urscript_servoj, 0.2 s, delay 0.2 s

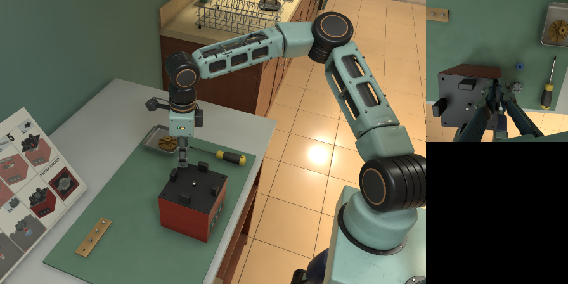R joints 56 65 83 101 -66 79 -160, 523 -52 164, 0 0 -100, 35 -94 0, 7. Torso joints 430. Base. Camera 223 575 855, 24 -70 -67, -93 -36 5
servoj([0.9856, 1.1286, 1.4537, 1.7620, -1.1550, 1.3834, -2.7921])
rq_move(241)
set_torso([0.430])
set_base([0.000, 0.000, 0.0000])

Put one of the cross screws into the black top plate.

servoj([0.9774, 1.0625, 1.3907, 1.7622, -1.0898, 1.3162, -2.2870])
rq_move(255)
